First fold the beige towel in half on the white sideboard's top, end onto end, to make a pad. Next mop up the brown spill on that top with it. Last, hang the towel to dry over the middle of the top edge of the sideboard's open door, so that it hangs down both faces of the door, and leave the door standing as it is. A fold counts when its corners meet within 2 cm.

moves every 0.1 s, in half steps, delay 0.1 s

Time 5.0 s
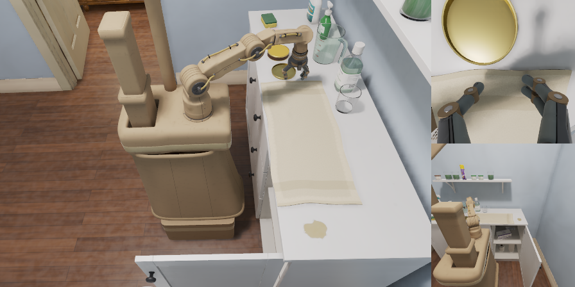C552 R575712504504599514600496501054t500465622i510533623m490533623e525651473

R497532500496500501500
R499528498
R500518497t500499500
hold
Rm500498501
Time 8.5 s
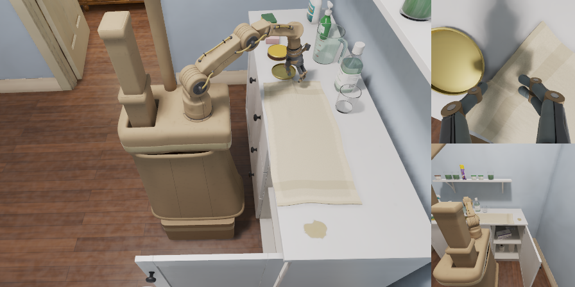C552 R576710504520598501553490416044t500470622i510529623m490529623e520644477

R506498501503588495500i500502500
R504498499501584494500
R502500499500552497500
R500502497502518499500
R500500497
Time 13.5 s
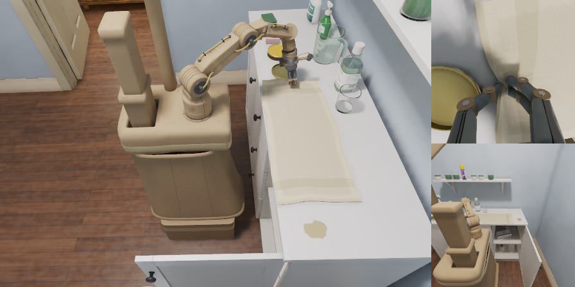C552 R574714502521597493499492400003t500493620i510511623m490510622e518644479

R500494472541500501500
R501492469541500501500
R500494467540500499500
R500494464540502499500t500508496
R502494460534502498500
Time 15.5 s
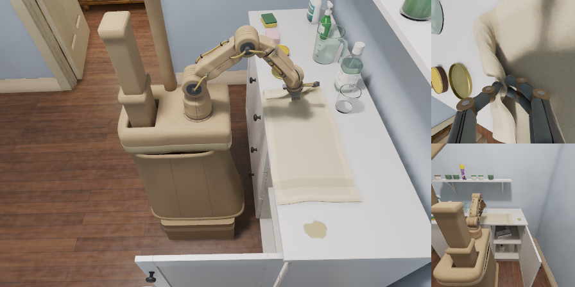C552 R574711480530580551498554416003t500492621i510509622m490508622e517630451

R498498478502520493500
R499500486501512494500
hold
hold
hold
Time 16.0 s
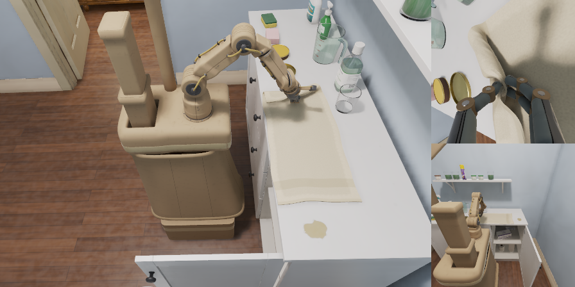C552 R574711477538579549493555417002t500492621i510509622m490508622e516628450

hold
hold
R500498487499500498500
R500496477499500496500
R502494473498502494500
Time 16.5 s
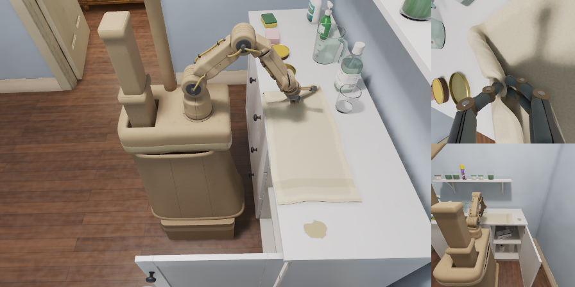C552 R574711475539579548493555417002t500492621i510509622m490508622e515628449

R501494476498502494500
R500498484499500496500
R499500493
hold
hold
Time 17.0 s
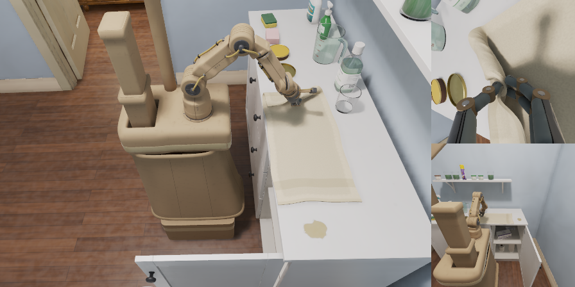C552 R574710471542578547495554416003t500492621i510509622m490508622e514627447

hold
R500502484
R502504470
R503504465
R501504466
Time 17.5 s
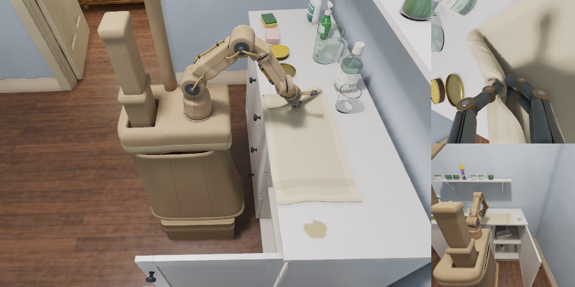C552 R574710467542577548495554416003t500492621i510509622m490508622e515627446

R501504466
R501502469
R499502480
hold
R500500497
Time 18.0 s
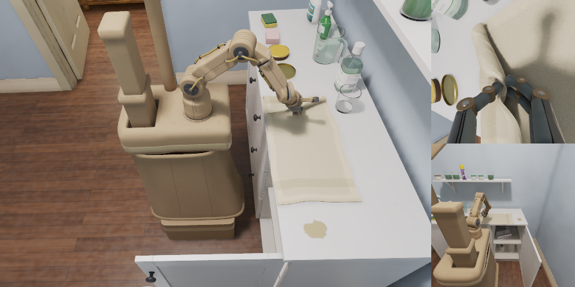C552 R574711461542577548495554416003t500492621i510509622m490508622e515628442

hold
hold
hold
hold
hold
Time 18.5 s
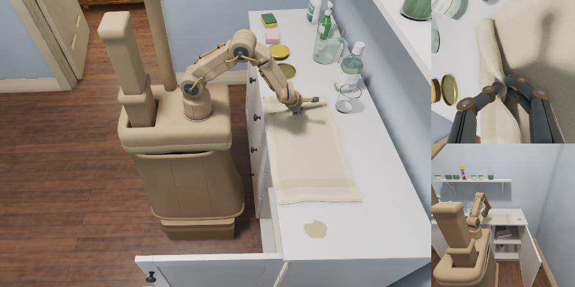C552 R574711460542578547495554416003t500492621i510509622m490508622e515628442

hold
hold
hold
hold
hold
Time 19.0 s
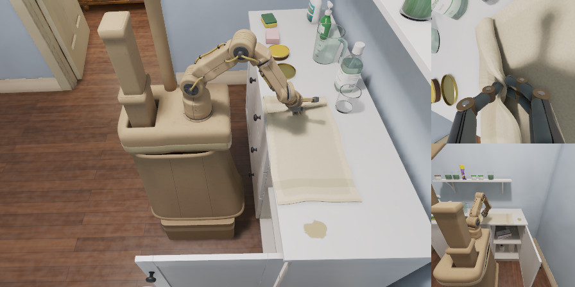C552 R574711460542578547495554416003t500492621i510509622m490508622e515628442

hold
hold
R501500479502498499500
R502498458500496497500
R501498450499496496500
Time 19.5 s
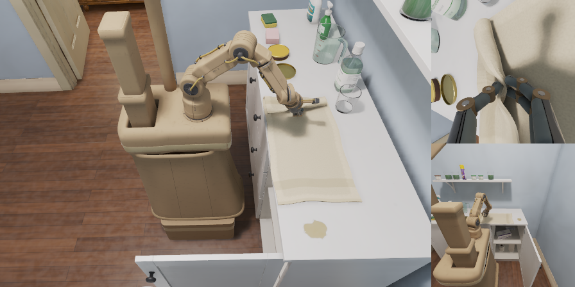C552 R574711456542577548497554416003t500492621i510509622m490508622e515629439

R501498450499496496500
R501500450498496497500
R502500448499496498500
R502500442499496498500
R501500440499496498500
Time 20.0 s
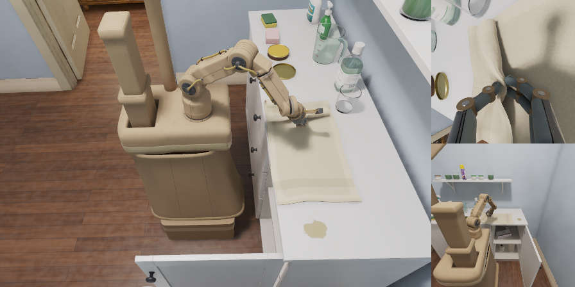C552 R574711444542576549501554416002t500492621i510509622m490508622e515631433

R502500442499494498500
R502500448
R502500468500498500500
R501500489
hold
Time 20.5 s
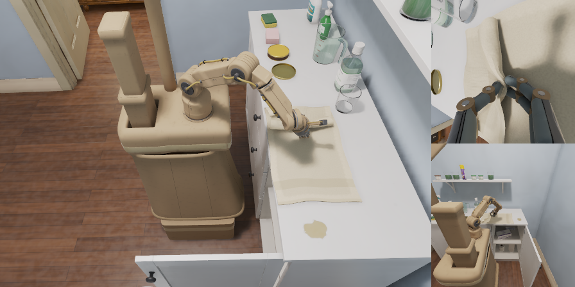C552 R574711432541576550505553416002t500492621i510509622m490508622e515636426

hold
hold
hold
hold
hold
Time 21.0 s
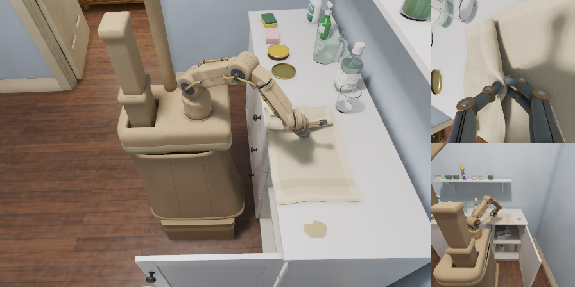C552 R574711432541576550505553415002t500492621i510509622m490508622e515636426

hold
hold
R500500497498498501500
R502492480491492505500
R503486459480486511500
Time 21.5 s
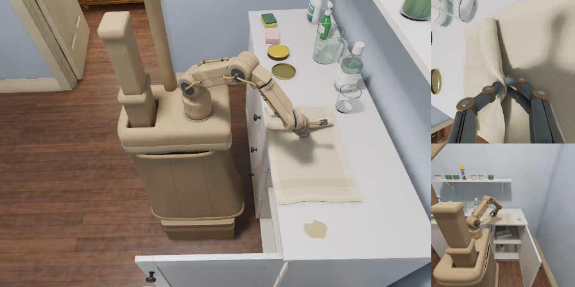C552 R574710431540577550505552415002t500492621i510509622m490508622e515636426

R504486443473486511500
R503490433471490508500
R503492426469492506500
R503494423469494506500
R502496422468500502500
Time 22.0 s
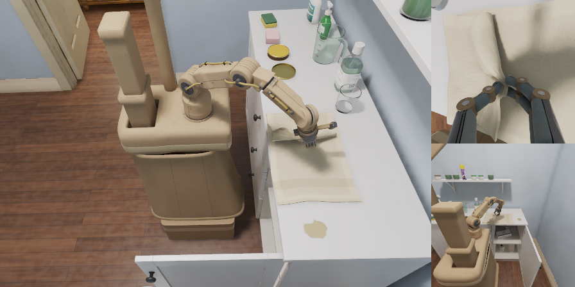C552 R575707414528591532511530405002t500493621i510509622m490508622e516639424

R502498422468506498500
R502498422466508496500
R503500426468508495500
R502500455480504498500
hold
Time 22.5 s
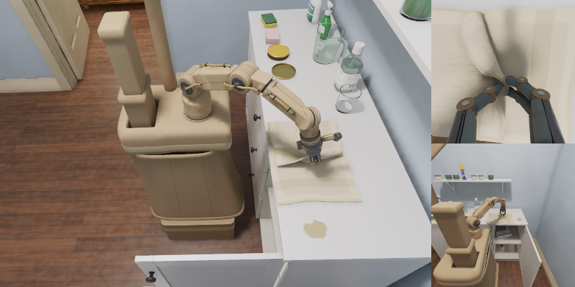C552 R575707393531595504507502400002t500493620i510510622m490509622e516641421

R502500499
R500500500499500498500
hold
hold
hold
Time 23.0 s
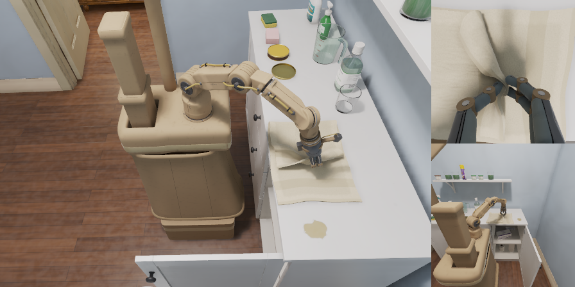C552 R575707392531595502507500400002t500493620i510510622m490509622e515641421

R501502466495502497500
R499504432491504495500
R499504422489506493500
R500504426487506490500
R499504432485506491500
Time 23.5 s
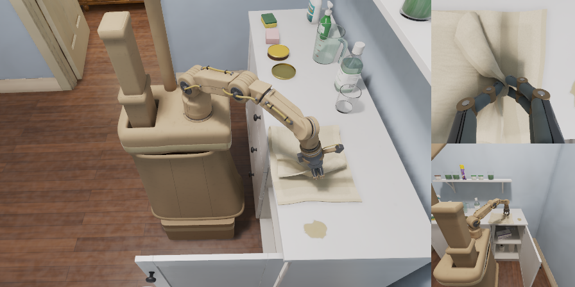C552 R575708379535594495503493400001t500493620i510510622m490509622e515646417

R499506434482506494500
R499506437481506492500
R499506444484508492500
R500504467489506496500
R501502489
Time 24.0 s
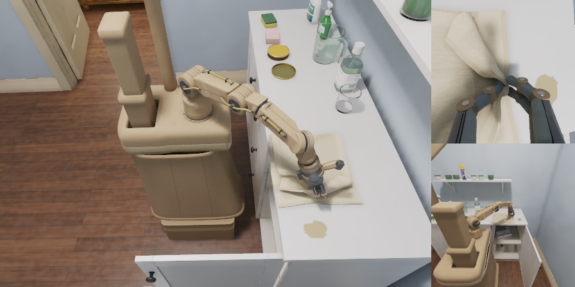C552 R574709362540589480497479402001t500494620i510510623m490509622e514653412

hold
hold
hold
R500506497499500498500
R499514493497500500500
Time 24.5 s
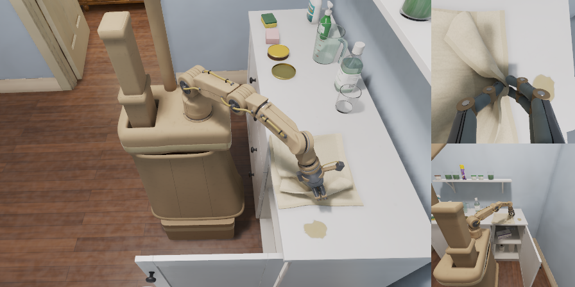C552 R574709362541589478496478403001t500494620i510510623m490509622e514654412

R499514493t500506498m500494498
R501510494t500505498i500493498
R502506496t500502499i500496498m500497498
Rt500497501i500500499m500501500
R502502499t500488502i500508500m500509500
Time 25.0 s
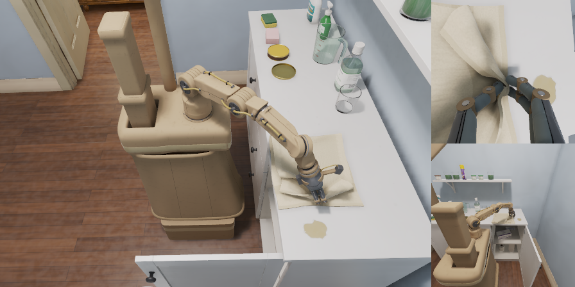C552 R574712360541589477496477403002t500493620i510510623m490509622e514656411

Rt500487502i500508500m500509500
Rt500488502i500508501m500508501
R500500500t500495501i500504501m500504501
Rt500499500i500501500
Rt500498500i500503500m500503500
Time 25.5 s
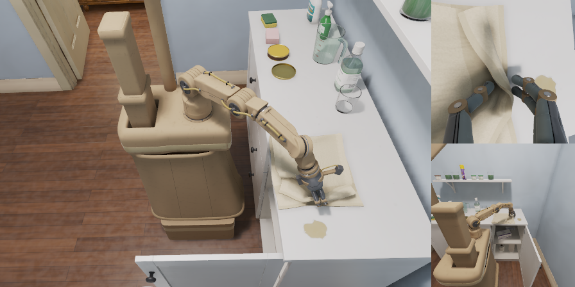C552 R574712360541588477496477403024t500480623i510519623m490518623e514657411

Rt500497500i500504500m500504500
hold
Rt500498500
hold
hold
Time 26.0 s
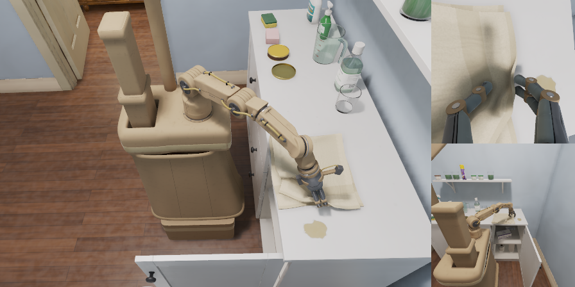C552 R574712360541588477496477403031t500477623i510522623m490522623e514657411

hold
hold
R500502503508510494500
R498506504515518490500
R497508505520520489500
